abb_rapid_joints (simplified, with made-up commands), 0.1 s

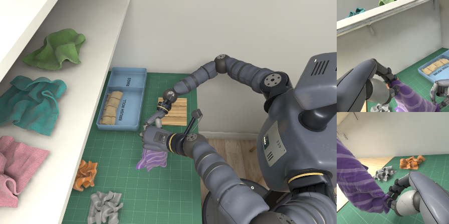R joints 55 57 -73 94 133 -27 -3, 547 -133 918, -20 83 -53, 96 26 5, 0, tips 15 40 123, 23 55 124, 6 56 125, -10 42 56, -22 41 51. L joints 136 26 -127 118 49 -36 117, 542 -9 1129, 25 -39 -88, -92 17 -34, 0, tips 15 -41 123, 23 -54 125, 6 -55 124, -10 -43 56, -22 -42 51. Torso joints 679. Base. Camera 463 447 1840, 3 -63 -78, -100 -4 0
T_ROB_R: MoveAbsJ [54.9,57.3,-73.2,94.4,133.0,-27.5,-3.4], v10, fine, tool0;
T_ROB_R: g_MoveTo 0.3;
T_ROB_R: Set_thumb [15.2,40.3,123.2];
T_ROB_R: Set_index [23.1,55.3,124.5];
T_ROB_R: Set_middle [6.4,55.7,124.6];
T_ROB_R: Set_ring [-10.0,42.4,56.0];
T_ROB_R: Set_little [-21.9,41.5,51.0];
T_ROB_L: MoveAbsJ [136.5,26.4,-127.2,118.3,48.8,-36.2,117.0], v10, fine, tool0;
T_ROB_L: g_MoveTo 0.0;
T_ROB_L: Set_thumb [15.3,-41.3,122.8];
T_ROB_L: Set_index [23.3,-53.9,124.8];
T_ROB_L: Set_middle [6.4,-54.9,123.7];
T_ROB_L: Set_ring [-10.0,-43.3,55.8];
T_ROB_L: Set_little [-21.8,-41.9,50.5];
Set_torso [678.6];
Set_base [0.0,0.0,0.0];

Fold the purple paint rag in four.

T_ROB_R: MoveAbsJ [54.9,57.4,-73.3,94.5,132.9,-27.4,-3.4], v10, fine, tool0;
T_ROB_R: g_MoveTo 7.9;
T_ROB_R: Set_thumb [15.2,34.3,124.3];
T_ROB_R: Set_index [24.1,60.3,125.5];
T_ROB_R: Set_middle [6.4,59.7,125.6];
T_ROB_R: Set_ring [-10.0,39.4,63.0];
T_ROB_R: Set_little [-20.9,39.5,58.0];
T_ROB_L: Set_thumb [16.3,-48.1,120.3];
T_ROB_L: Set_index [22.5,-50.7,123.0];
T_ROB_L: Set_middle [6.2,-52.6,122.6];
T_ROB_L: Set_ring [-10.1,-43.6,55.6];
T_ROB_L: Set_little [-21.4,-41.9,50.5];
Set_base [0.2,0.0,0.0];
